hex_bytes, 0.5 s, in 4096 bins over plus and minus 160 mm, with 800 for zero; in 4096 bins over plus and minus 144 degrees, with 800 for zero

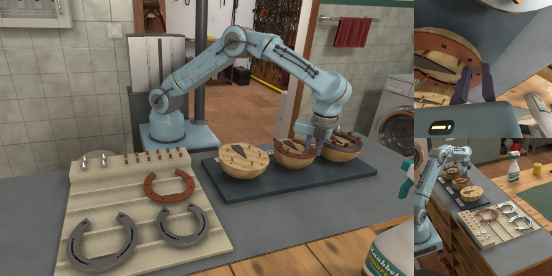R 348 388 732, 0 100 0, 88 0 -48, 22. Base. Camera 486, 1 44 90, 100 -3 0

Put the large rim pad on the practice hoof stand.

8018187C38008008007BF800800800
